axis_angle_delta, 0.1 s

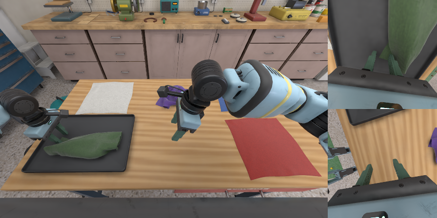R 401 -39 992, 1 28 -96, 100 -2 0, 59. L 432 434 880, 0 -1 -100, -100 1 0, 34. Base. Head 0 49. Camera 167 0 1361, 66 0 -75, 0 -100 0

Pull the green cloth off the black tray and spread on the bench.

right position: 0.0 0.0 0.0
left position: -0.8 0.0 0.0; rotation: -0.81 0.49 -0.31 0.1
base: 0.0 0.0 0.0
